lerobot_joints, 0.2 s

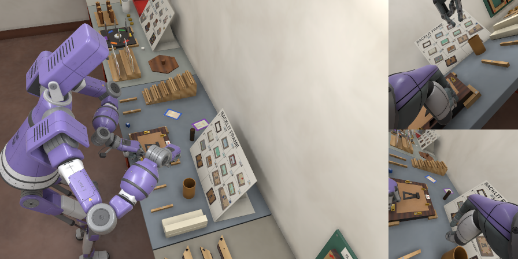R joints 55 67 -28 121 79 -62 -5, 460 -216 183, 7 7 -100, 70 71 9, 5, tips 15 32 125, 16 61 125, 6 43 74, -10 40 66. L joints 73 21 -105 128 -14 -96 92, 349 -51 38, 30 -8 -95, -92 24 -31, 0, tips 21 -44 80, 18 -48 125, 6 -43 75, -10 -40 66. Torso joints 442. Base. Camera 218 -1109 1388, 24 64 -73, 95 -31 4
{"right_j1.pos": 55.4, "right_j2.pos": 67.0, "right_j3.pos": -27.8, "right_j4.pos": 121.0, "right_j5.pos": 78.9, "right_j6.pos": -61.9, "right_j7.pos": -5.1, "right_grip.pos": 5, "right_thumb_x.pos": 15.4, "right_thumb_y.pos": 32.3, "right_thumb_z.pos": 124.6, "right_index_x.pos": 15.7, "right_index_y.pos": 60.7, "right_index_z.pos": 125.4, "right_middle_x.pos": 5.9, "right_middle_y.pos": 43.2, "right_middle_z.pos": 73.9, "right_ring_x.pos": -10.0, "right_ring_y.pos": 40.4, "right_ring_z.pos": 65.9, "left_j1.pos": 73.0, "left_j2.pos": 21.5, "left_j3.pos": -105.0, "left_j4.pos": 127.6, "left_j5.pos": -14.0, "left_j6.pos": -96.2, "left_j7.pos": 91.5, "left_grip.pos": 0, "left_thumb_x.pos": 20.8, "left_thumb_y.pos": -44.3, "left_thumb_z.pos": 80.4, "left_index_x.pos": 17.6, "left_index_y.pos": -48.1, "left_index_z.pos": 124.7, "left_middle_x.pos": 6.2, "left_middle_y.pos": -43.5, "left_middle_z.pos": 74.6, "left_ring_x.pos": -9.9, "left_ring_y.pos": -40.2, "left_ring_z.pos": 65.9, "t1.pos": 442.4, "forward.pos": 0.0, "left.pos": 0.0, "turn_left.pos": 0.0}

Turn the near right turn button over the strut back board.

{"right_j1.pos": 55.4, "right_j2.pos": 67.0, "right_j3.pos": -27.8, "right_j4.pos": 120.9, "right_j5.pos": 78.9, "right_j6.pos": -61.9, "right_j7.pos": -5.1, "right_grip.pos": 5, "right_thumb_x.pos": 15.2, "right_thumb_y.pos": 31.8, "right_thumb_z.pos": 123.8, "right_index_x.pos": 15.5, "right_index_y.pos": 60.6, "right_index_z.pos": 125.4, "right_middle_x.pos": 5.8, "right_middle_y.pos": 43.2, "right_middle_z.pos": 74.0, "right_ring_x.pos": -9.9, "right_ring_y.pos": 40.4, "right_ring_z.pos": 66.0, "left_j1.pos": 73.7, "left_j2.pos": 22.1, "left_j3.pos": -103.9, "left_j4.pos": 126.5, "left_j5.pos": -12.9, "left_j6.pos": -94.1, "left_j7.pos": 91.3, "left_grip.pos": 0, "left_thumb_x.pos": 20.8, "left_thumb_y.pos": -44.4, "left_thumb_z.pos": 80.5, "left_index_x.pos": 17.6, "left_index_y.pos": -48.2, "left_index_z.pos": 124.9, "left_middle_x.pos": 6.2, "left_middle_y.pos": -43.2, "left_middle_z.pos": 74.6, "left_ring_x.pos": -9.7, "left_ring_y.pos": -40.3, "left_ring_z.pos": 65.7, "t1.pos": 442.4, "forward.pos": 0.0, "left.pos": -0.2, "turn_left.pos": 0.0}
